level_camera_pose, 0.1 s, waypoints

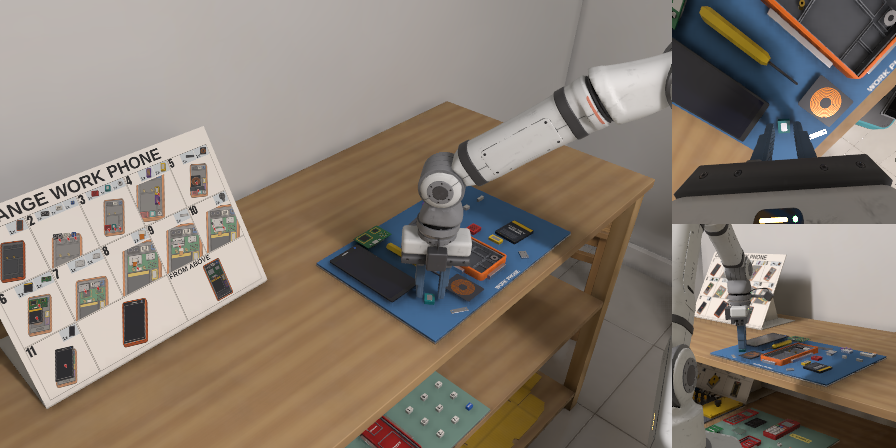R 164 742 854, 0 100 0, 100 1 -8, 26. Camera 775, 0 58 82, 100 0 0
R541685464500600500600501492026

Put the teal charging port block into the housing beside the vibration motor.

R541687463500600500600501491026
